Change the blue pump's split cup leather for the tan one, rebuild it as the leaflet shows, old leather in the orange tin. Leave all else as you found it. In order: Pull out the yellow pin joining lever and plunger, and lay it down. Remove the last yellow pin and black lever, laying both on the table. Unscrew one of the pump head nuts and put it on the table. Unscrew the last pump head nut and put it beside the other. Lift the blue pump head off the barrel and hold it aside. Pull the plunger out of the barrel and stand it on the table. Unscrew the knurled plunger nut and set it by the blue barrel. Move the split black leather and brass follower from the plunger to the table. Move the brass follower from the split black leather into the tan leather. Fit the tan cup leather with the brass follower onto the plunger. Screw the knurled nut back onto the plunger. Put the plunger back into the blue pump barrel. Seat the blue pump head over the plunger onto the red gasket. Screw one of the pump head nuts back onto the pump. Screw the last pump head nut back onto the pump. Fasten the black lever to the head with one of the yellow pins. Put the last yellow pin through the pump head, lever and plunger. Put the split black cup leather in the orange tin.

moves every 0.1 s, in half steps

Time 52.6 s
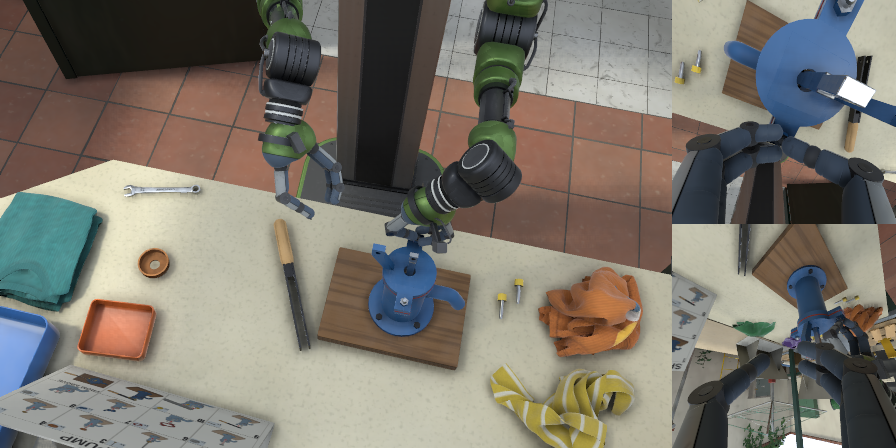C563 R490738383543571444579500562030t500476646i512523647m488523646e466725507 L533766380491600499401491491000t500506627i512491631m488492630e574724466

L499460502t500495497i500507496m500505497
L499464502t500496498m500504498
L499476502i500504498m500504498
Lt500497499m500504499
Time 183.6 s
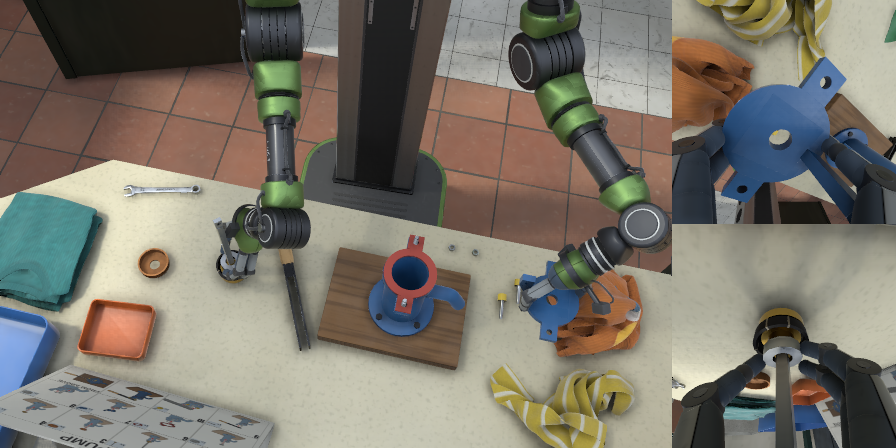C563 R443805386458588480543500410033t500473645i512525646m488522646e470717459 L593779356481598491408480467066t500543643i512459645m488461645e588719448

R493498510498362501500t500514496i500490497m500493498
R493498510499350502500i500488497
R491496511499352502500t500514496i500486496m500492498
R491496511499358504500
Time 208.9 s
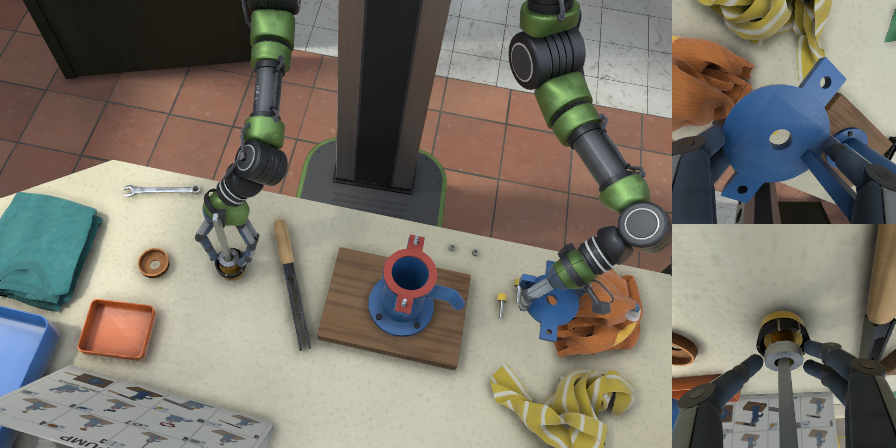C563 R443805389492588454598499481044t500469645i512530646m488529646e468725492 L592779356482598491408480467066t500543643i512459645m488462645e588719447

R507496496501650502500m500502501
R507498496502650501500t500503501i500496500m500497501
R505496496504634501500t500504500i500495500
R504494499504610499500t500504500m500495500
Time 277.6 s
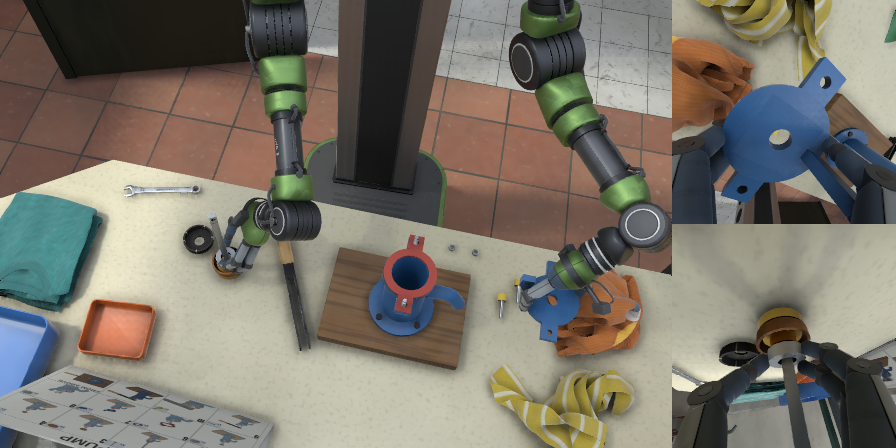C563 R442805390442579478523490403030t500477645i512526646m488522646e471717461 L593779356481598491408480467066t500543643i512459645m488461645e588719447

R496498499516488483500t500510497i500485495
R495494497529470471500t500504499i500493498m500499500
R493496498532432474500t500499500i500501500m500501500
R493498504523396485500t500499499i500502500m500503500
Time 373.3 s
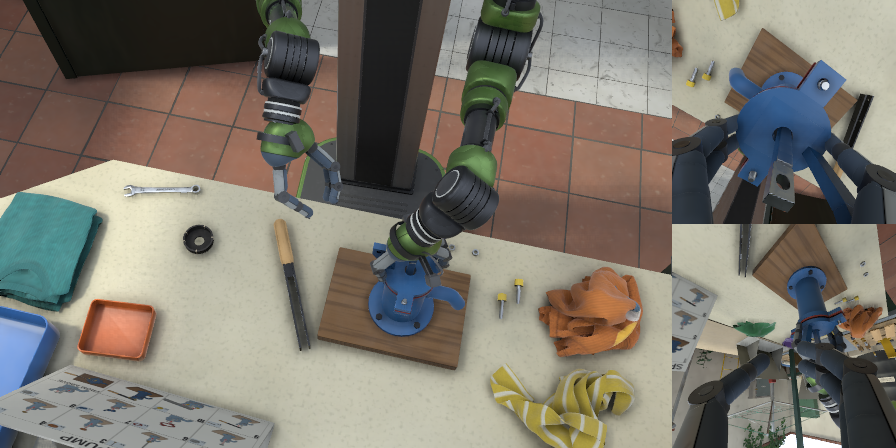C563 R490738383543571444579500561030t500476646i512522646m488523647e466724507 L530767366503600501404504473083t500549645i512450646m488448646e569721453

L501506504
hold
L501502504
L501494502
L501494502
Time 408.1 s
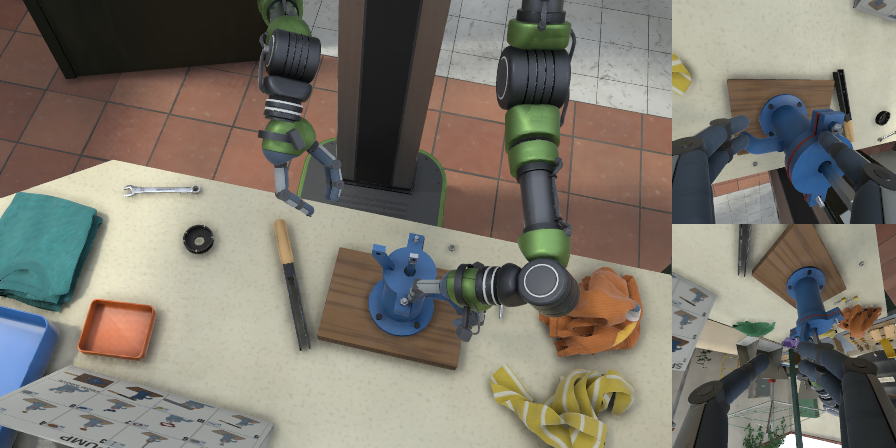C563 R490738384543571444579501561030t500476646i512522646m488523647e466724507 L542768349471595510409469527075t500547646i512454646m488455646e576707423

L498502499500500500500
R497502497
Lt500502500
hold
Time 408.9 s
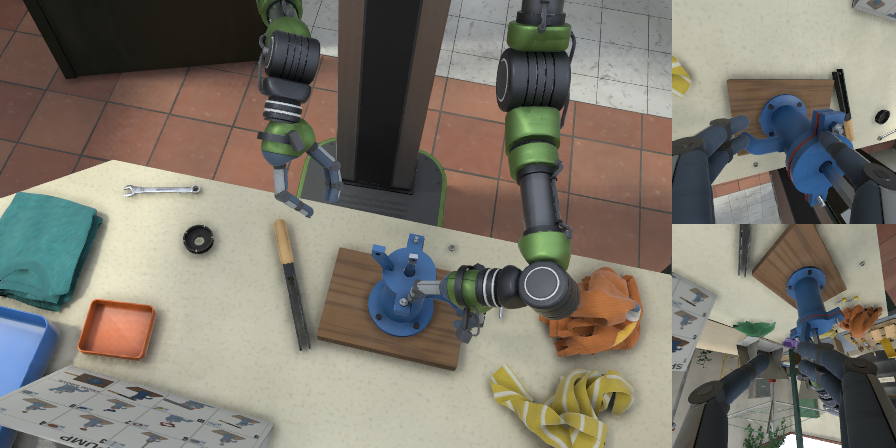C563 R490738383543571444579500561030t500476646i512522646m488523647e466724507 L542768348470595510409468528076t500547646i512454646m488455646e576707423

hold
L498500499
L496498495499496498500
L495498491499494498500
L492496488497492497500t500500499
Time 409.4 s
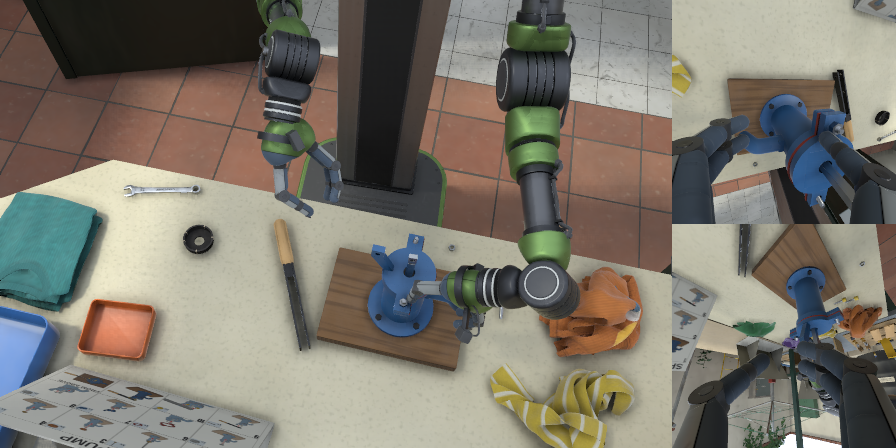C563 R490738384543571444579500561030t500476646i512522646m488523647e466724507 L542768348470595510409469527076t500548646i512454646m488455646e576707423

L491496484
L490496480t500499499
L487496477t500499500
L485496475
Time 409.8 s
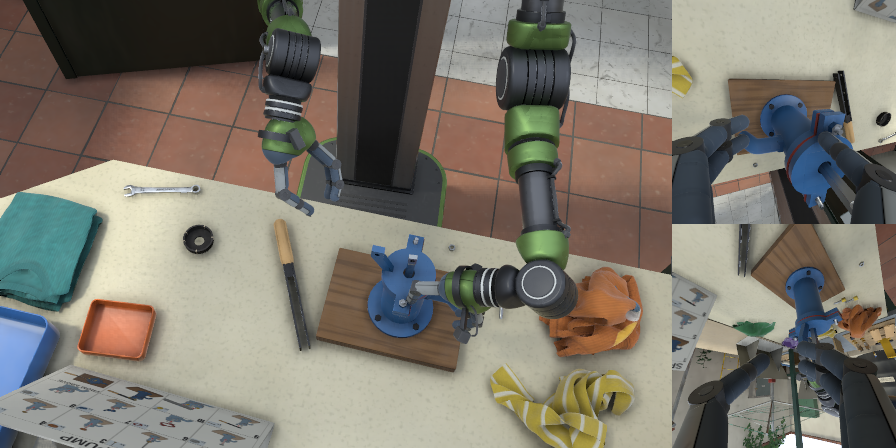C563 R490738384543571444579501561030t500476646i512522646m488523647e466724507 L541768348471595510409470527074t500546645i512454646m488455646e575706422

L500502500500500500500t500500501
L502502501500498500500
L502502501t500502501
hold
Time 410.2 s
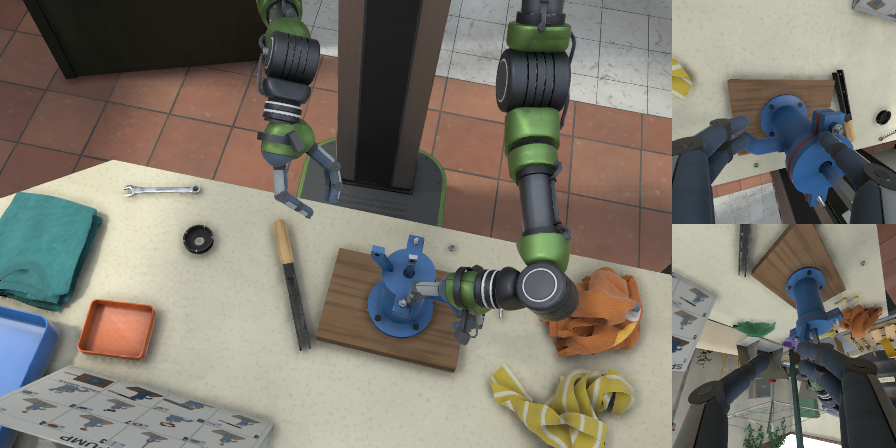C563 R490738383543571444579500561030t500476646i512522646m488523647e466724507 L541768347471595510409469529075t500547645i512454646m488455646e575706422

hold
hold
hold
hold
hold
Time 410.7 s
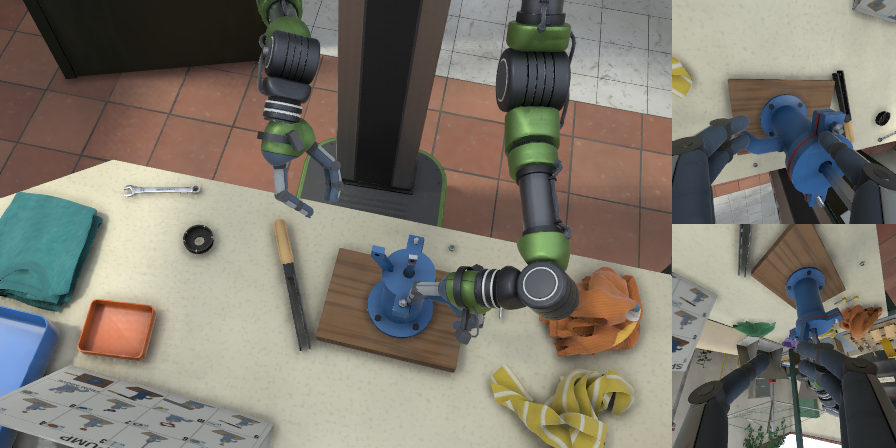C563 R490738383543571444579500561030t500476646i512522646m488523647e466724507 L541768348471595510409469528075t500547646i512454646m488455646e575706422

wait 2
L502490501t500495495i500507493m500507493
L507476504t500489487i500512486m500512486
L512452511t500487485i500513486m500513486
L516434527t500488489i500511491m500511491
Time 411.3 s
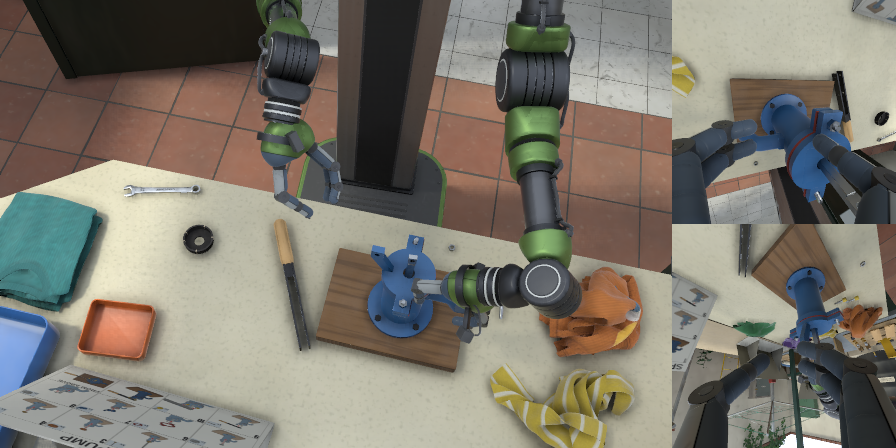C563 R490738383543571444579500561030t500476646i512522646m488523647e466724507 L542766348471595510409469527053t500537635i512467635m488467634e576707424

L528436561t500489494i500510496m500510496
L539450597t500490498i500510499m500509499
L545472626496494501500t500489499i500512499m500512499
L546486643494488502500t500498499i500501499m500502499
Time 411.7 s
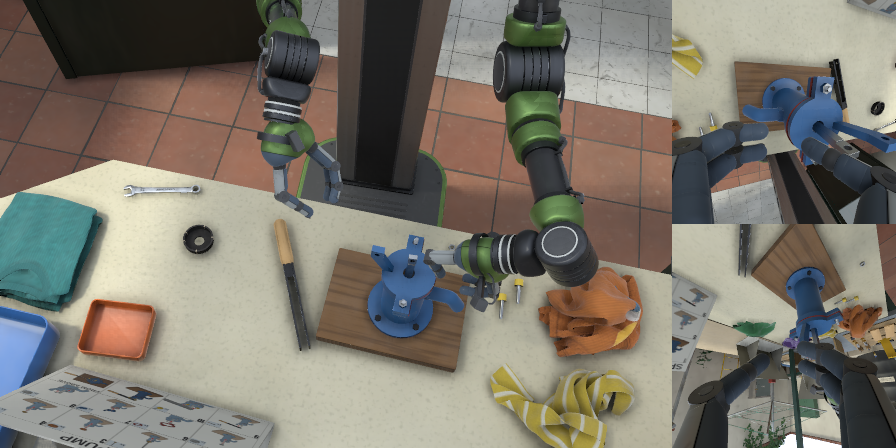C563 R490738383543571444579500561030t500476646i512522646m488523647e466724507 L547757359471595508408470527029t500524630i512478631m488478631e578715436

L543494650496482499500t500496498i500503499m500504499
L540496647498476494500t500497500i500501500m500501500
L535498636504464484500t500496499i500504499m500503499
L531500622507452475500t500495498i500505499m500504499
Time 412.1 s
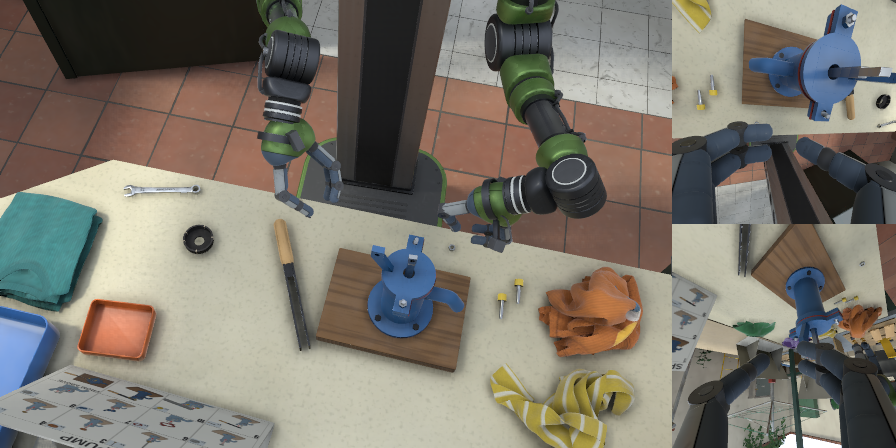C563 R490738383543571444579500561030t500476646i512522646m488523647e466724507 L554757381473596503405473516021t500520629i512481630m488481630e578723462

L525506607506438469500t500501500i500500501m500500501
L521518594503432468500t500498500i500501500m500501500
L518544576501444475500t500499502i500501501m500501501
L515572558499464484500t500499500i500502499m500501499
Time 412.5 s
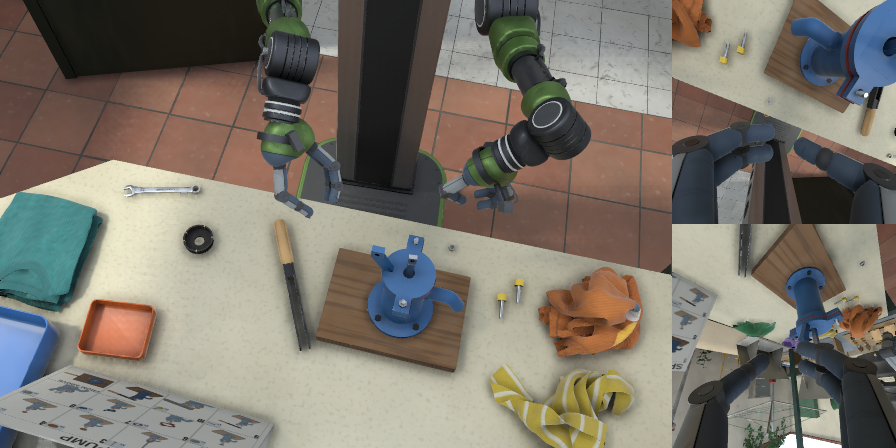C563 R490738383543571444579500561030t500476646i512522646m488523647e466724507 L558759396488599499402488483017t500518628i512483630m488483630e576725484

L510604535t500500501i500501500m500501500
L503632518t500498500i500502500m500502500
L500648508t500501501i500499501m500499501
L499654504t500500501i500500501m500500501
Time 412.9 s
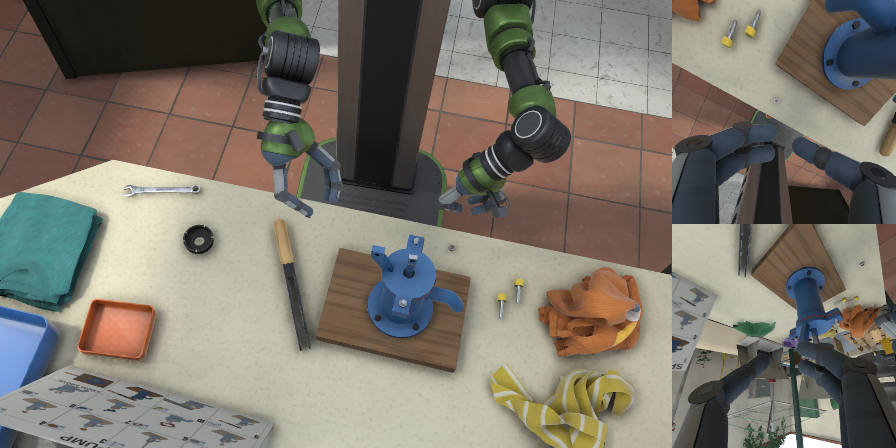C563 R490738383543571444579500561030t500476646i512522646m488523647e466724507 L559778400492600498403492475015t500517629i512485630m488484630e576724492

L499650504
L499642502
L499620502
L499596502
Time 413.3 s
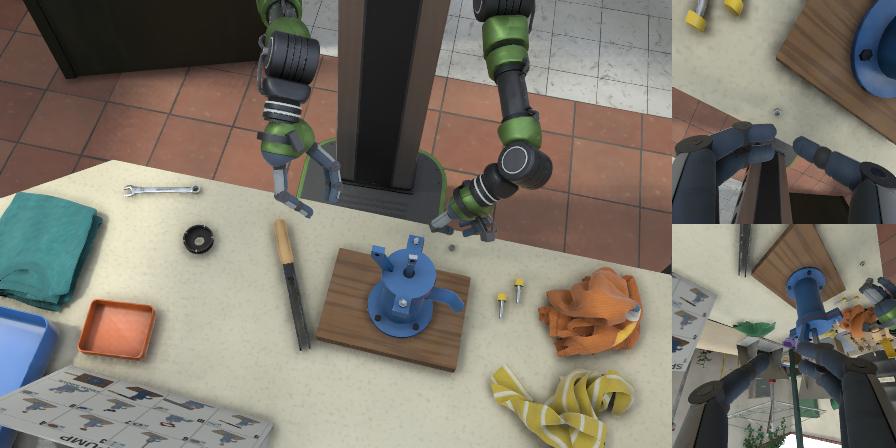C563 R490738383543571444579500561030t500476646i512522646m488523647e466724507 L559800400492600498403492475016t500517630i512484631m488484631e576724489

L499574504
L501556502
L501536502
L501520502
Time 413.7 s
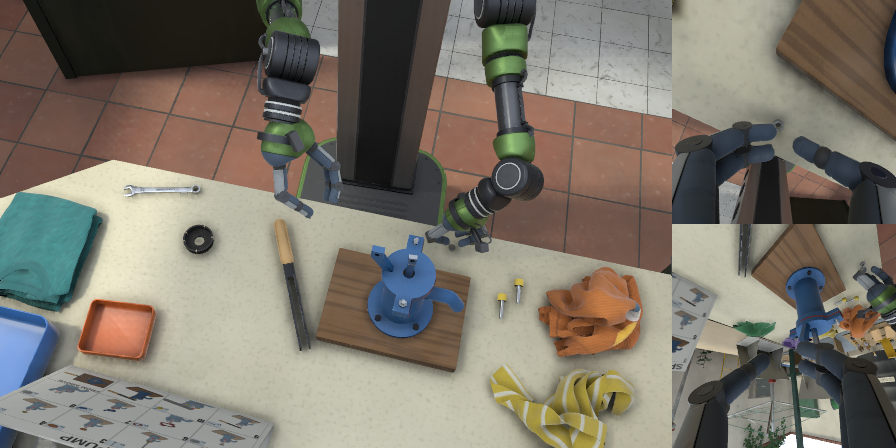C563 R490738383543571444579500561030t500476646i512522646m488523647e466724507 L559811400492600498403492475016t500517630i512484631m488484631e576725486

hold
hold
hold
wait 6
L501514502500498500500
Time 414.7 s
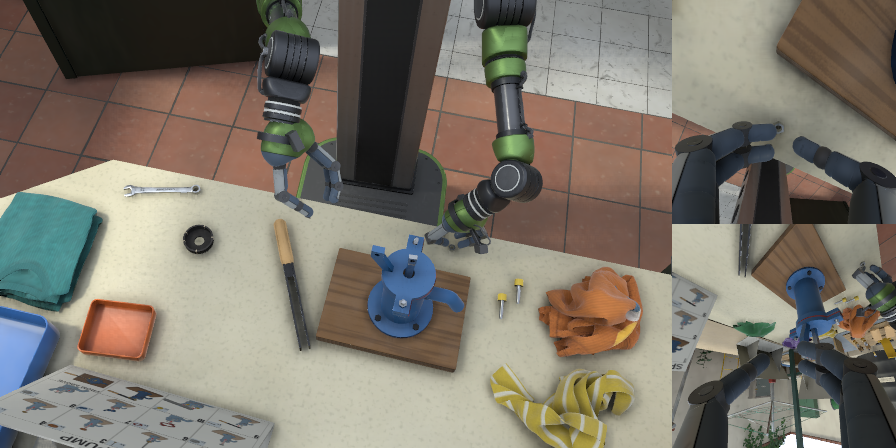C563 R490738383543571444579500561030t500476646i512522646m488523647e466724507 L559812400492600498403492475016t500517630i512484631m488484631e576725485

L501530502500496500500
L501538502
L501534502
hold
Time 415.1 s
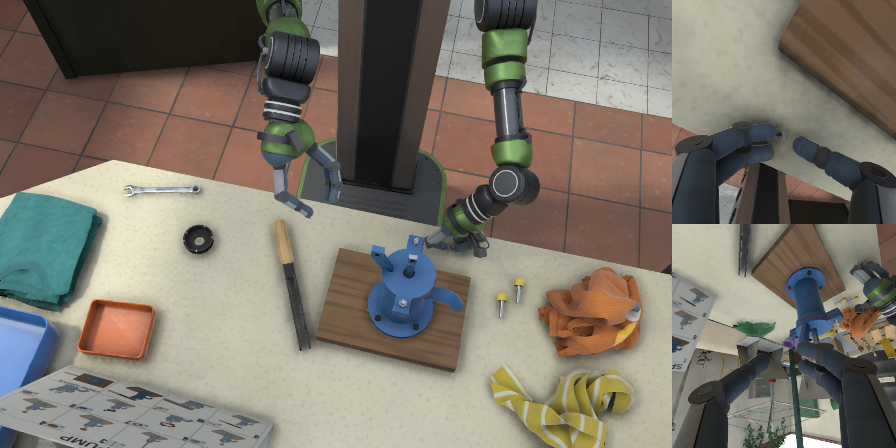C563 R490738383543571444579500561030t500476646i512522646m488523647e466724507 L559817400492600498404492474016t500517630i512484631m488484631e576725483

hold
hold
L501500502t500495500i500505500m500505500
hold
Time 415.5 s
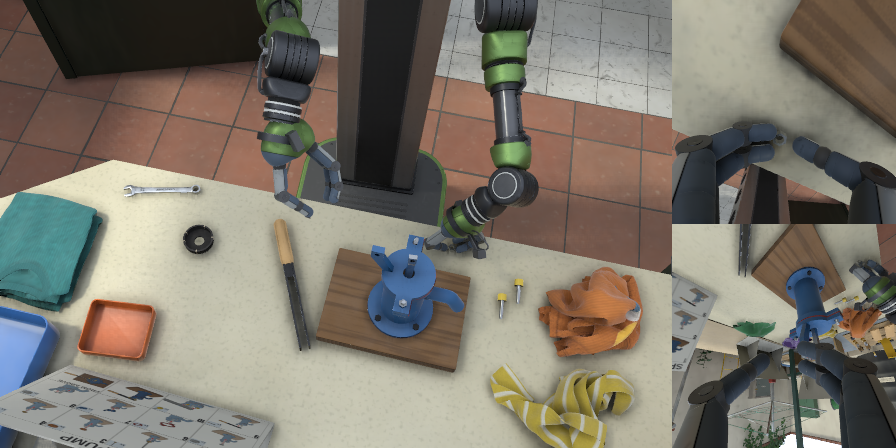C563 R490738383543571444579500561030t500476646i512522646m488523647e466724507 L559818400492600498404492474014t500516630i512485631m488485631e576725483

Lt500495500i500506500m500505500
Lt500495500i500506500m500506500
Lt500495500i500506500m500505500
Lt500495500i500506500m500506500
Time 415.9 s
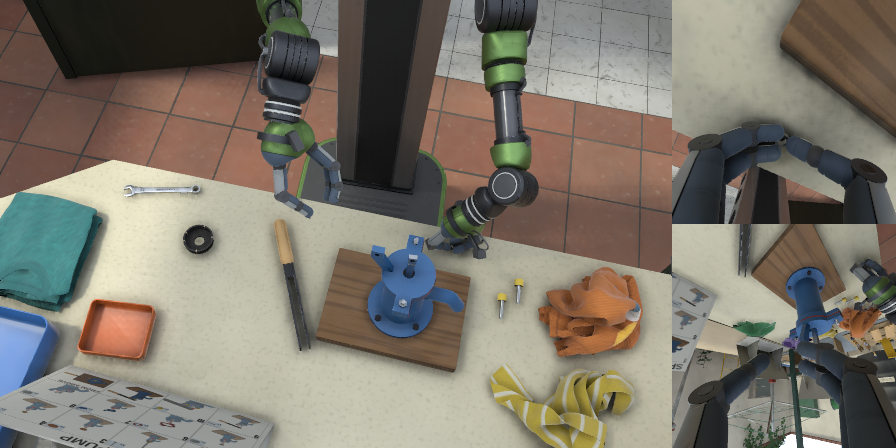C563 R490738383543571444579500561030t500476646i512522646m488523647e466724507 L559818400492600498404492474001t500510630i512492631m488491631e576725483

Lt500499499i500501499m500501499
L501494502t500498498i500502498m500502498
L501486502t500497497i500502497m500503497
L501468502t500496498i500503498
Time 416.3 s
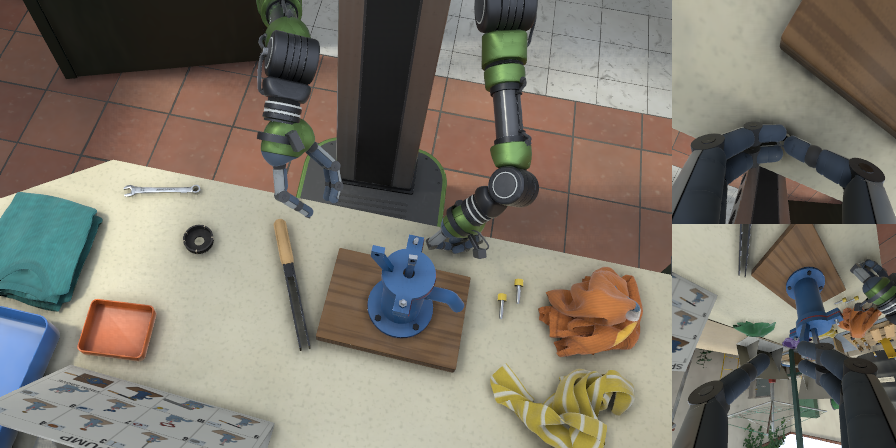C563 R490738383543571444579500561030t500476646i512522646m488523647e466724507 L559818400492600498404492474000t500509629i512493631m488492631e576725483

L501448502m500504498
L501418504t500496498
L501390502
L501370504
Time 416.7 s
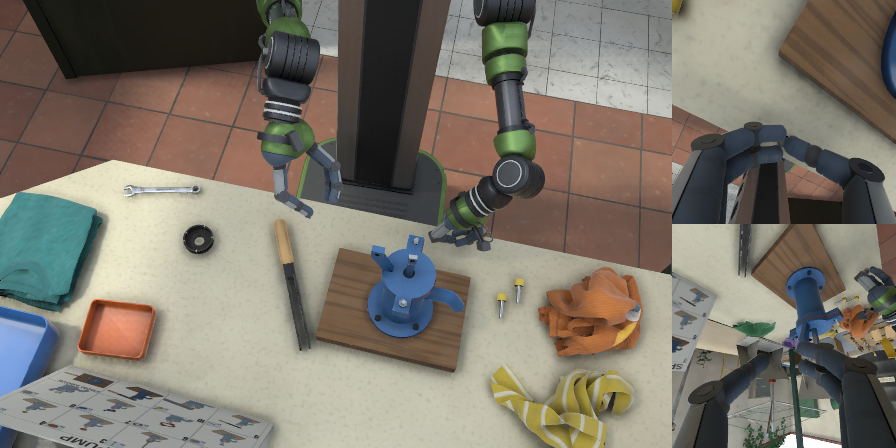C563 R490738383543571444579500561030t500476646i512522646m488523647e466724507 L559807400492600498404492474000t500509629i512494630m488493631e576724488

L501360502
L503356503
L502354501
L500358500
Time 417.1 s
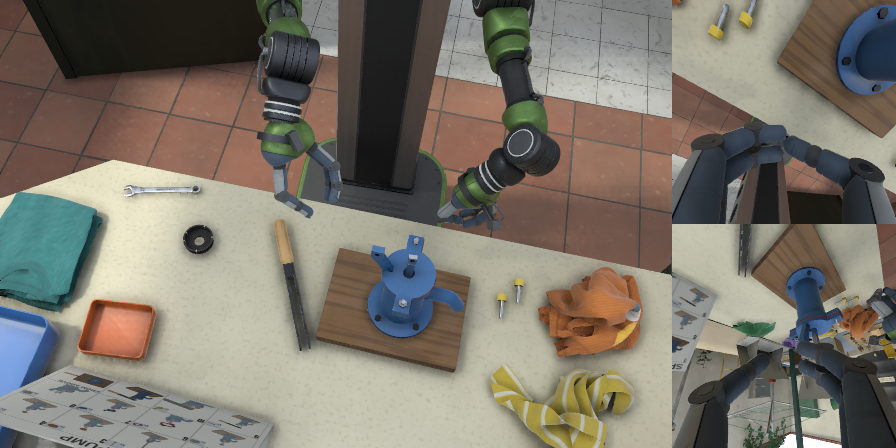C563 R490738383543571444579500561030t500476646i512522646m488523647e466724507 L559785400492600497404492474000t500509629i512494630m488493631e576724492

L495364497
L483380490
L470398482
L456424471501502502500
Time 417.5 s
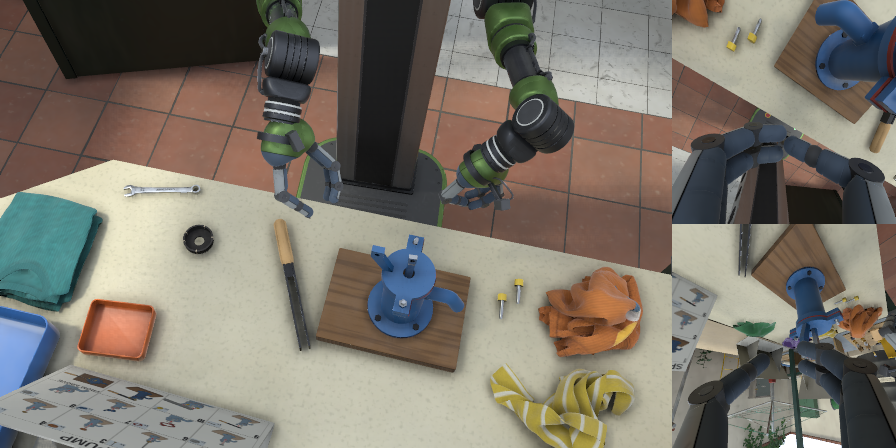C563 R490738383543571444579500561030t500476646i512522646m488523647e466724507 L558765399492600497404492474000t500509629i512494630m488493631e576724490

L445446462
L432468453501502502500
L422482448500504500500
L412494442
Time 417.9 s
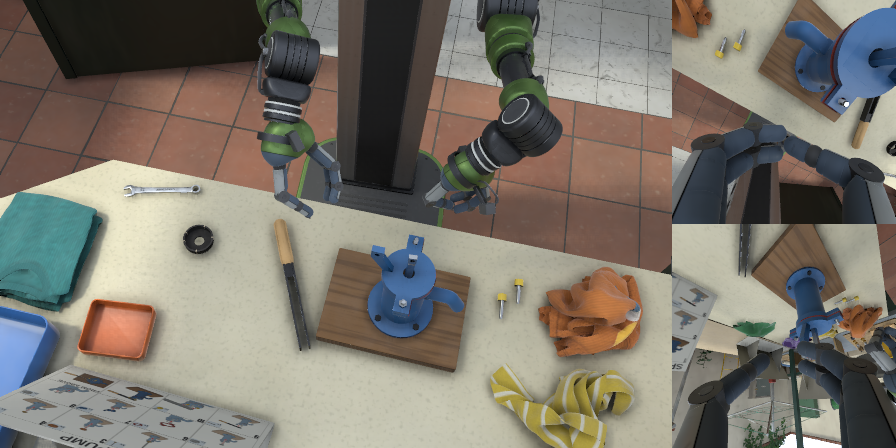C563 R490738383543571444579500561030t500476646i512522646m488523647e466724507 L548759392492600498404492475000t500509629i512494630m488493631e577725481

L410498441
L420502446501502502500
L435502456
L459500472499502502500
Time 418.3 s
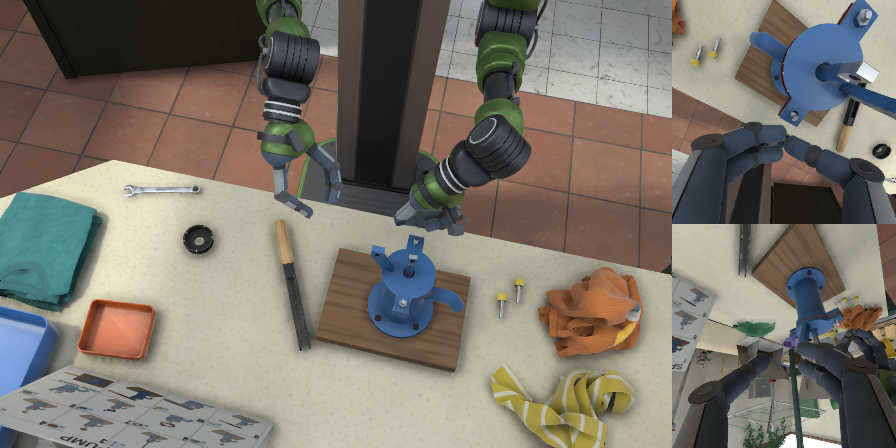C563 R490738383543571444579500561030t500476646i512522646m488523647e466724507 L535759383492600499403492476000t500509629i512494630m488493631e575725470

hold
hold
hold
hold
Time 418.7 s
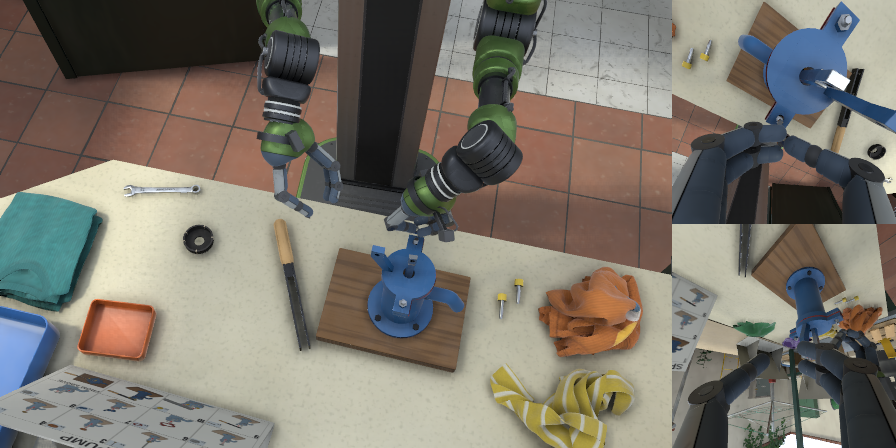C563 R490738383543571444579500561030t500476646i512522646m488523647e466724507 L532759381491600498403491477000t500509629i512494630m488493631e574724468

hold
hold
hold
L501500502
hold
L501500504
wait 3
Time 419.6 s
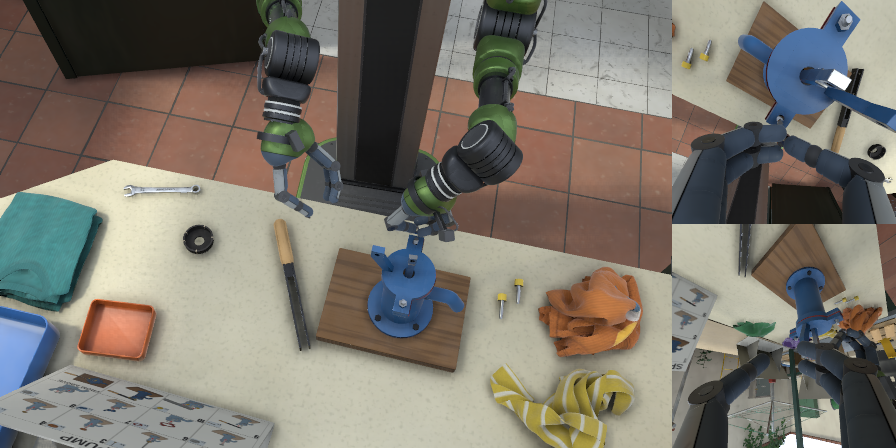C563 R490738383543571444579500561030t500476646i512522646m488523647e466724507 L533759381491600498403491477000t500509629i512494630m488493631e574724468

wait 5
L501500502
L502506499499500502500
L503510497498500507500
L503512497498500509500
L503512497498500509500
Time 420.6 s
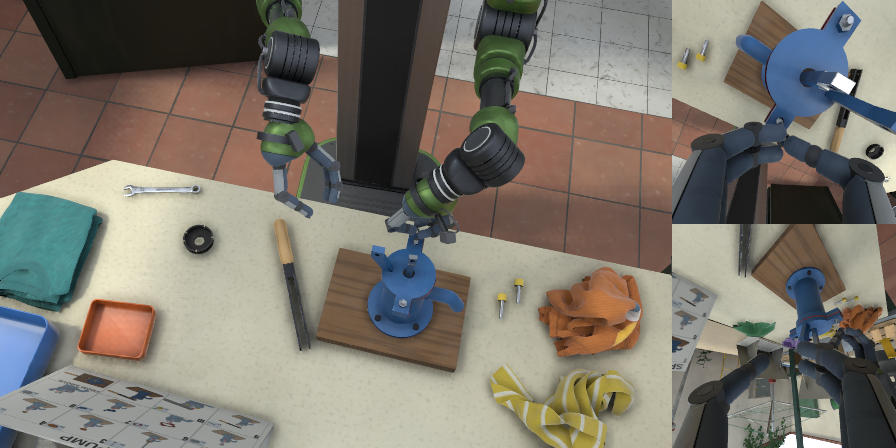C563 R490738383543571444579500561030t500476646i512522646m488523647e466724507 L533761381489599497403488477000t500509629i512494630m488493631e574724469

L503514497496500509500
L503514497496500509500
L504514499496500509500
L502512499498500509500
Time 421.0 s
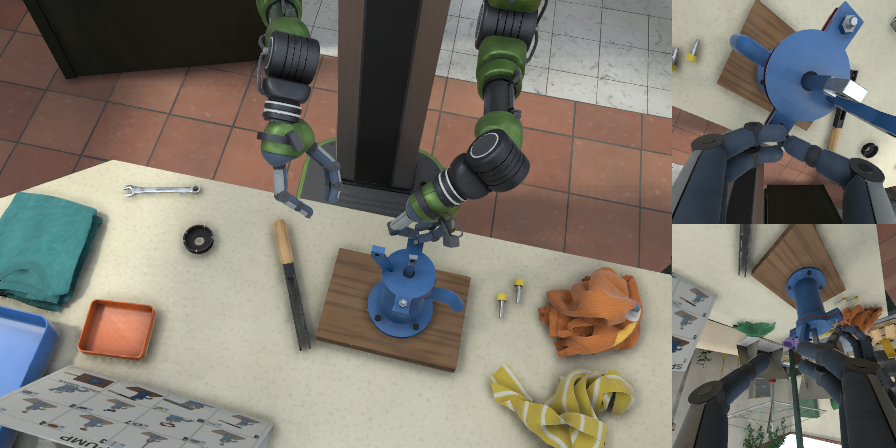C563 R490738383543571444579500561030t500476646i512522646m488523647e466724507 L533763380484599496404483477000t500509629i512494630m488493631e575725470

L502512499
L500512500
L501512502
L501510502
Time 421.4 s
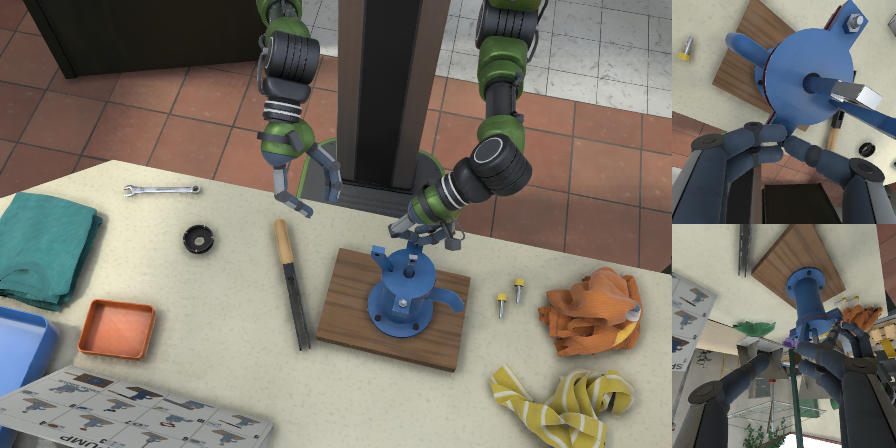C563 R490738383543571444579500561030t500476646i512522646m488523647e466724507 L533765379481598496405481477000t500509630i512494630m488493630e575725470

L501510502
L499510502
hold
L499498502
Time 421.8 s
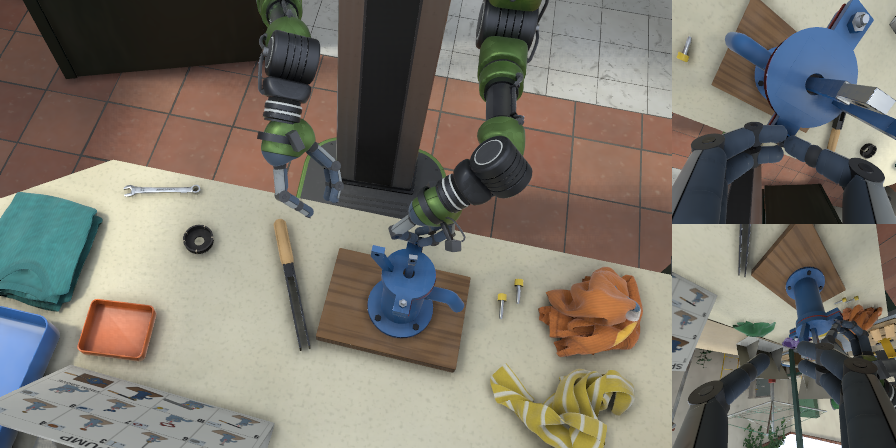C563 R490738383543571444579500561030t500476646i512522646m488523647e466724507 L534766379481598496405481477000t500509630i512494630m488493630e575725471

hold
hold
hold
hold
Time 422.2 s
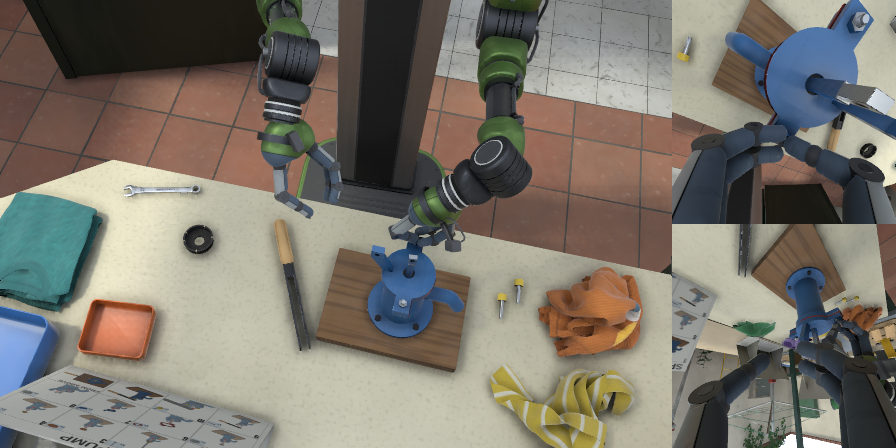C563 R490738383543571444579500561030t500476646i512522646m488523647e466724507 L534766379481598496405481477000t500509630i512494630m488493630e575725471

hold
hold
Lt500498498i500501500m500501499
Lt500503499i500495500m500496500
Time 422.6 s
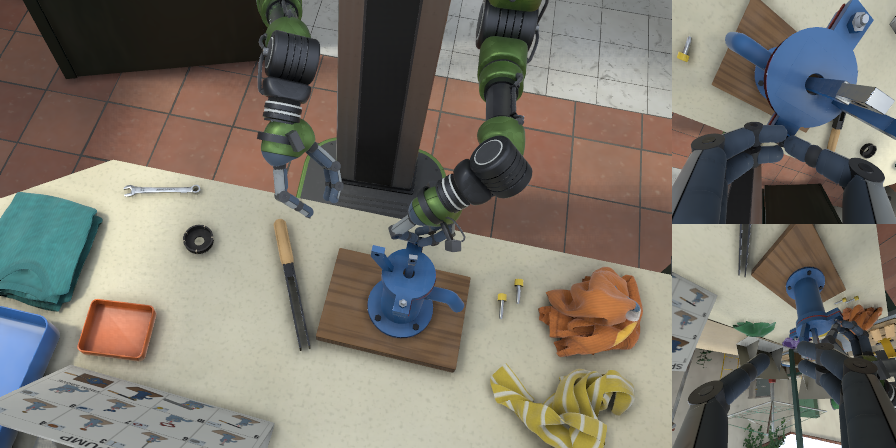C563 R490738383543571444579500561030t500476646i512522646m488523647e466724507 L533766379481598496405481477000t500509630i512494630m488493630e575725471

Lt500507500i500491501m500492500
Lt500508501i500491501
hold
Lt500502500
